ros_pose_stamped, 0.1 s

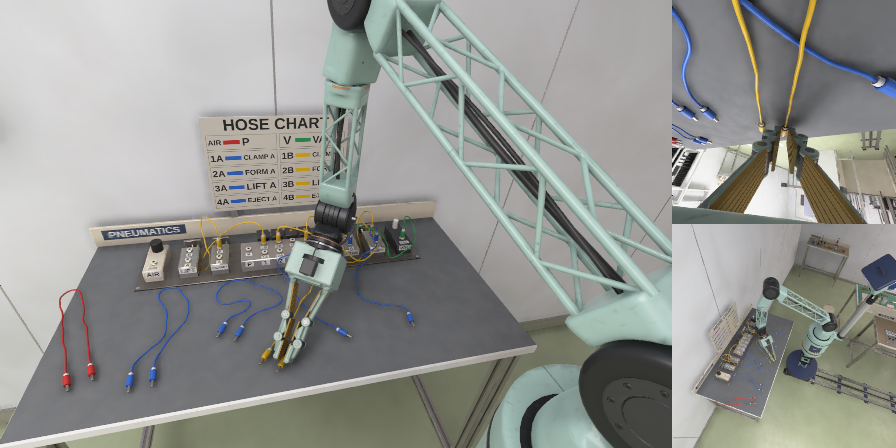R 383 -404 30, 46 61 -65, -80 60 0, 12. Base. Camera 434 107 721, -23 -80 -56, -97 25 5
pose: {position: {x: 0.3834, y: -0.4039, z: 0.0299}, orientation: {x: -0.405, y: 0.812, z: 0.187, w: 0.377}}
gripper: {position: 0.0123}
base: {forward: 0.0000, left: 0.0000, turn_left: 0.000}

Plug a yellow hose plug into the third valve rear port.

pose: {position: {x: 0.3835, y: -0.4039, z: 0.0330}, orientation: {x: -0.409, y: 0.813, z: 0.183, w: 0.372}}
gripper: {position: 0.0004}
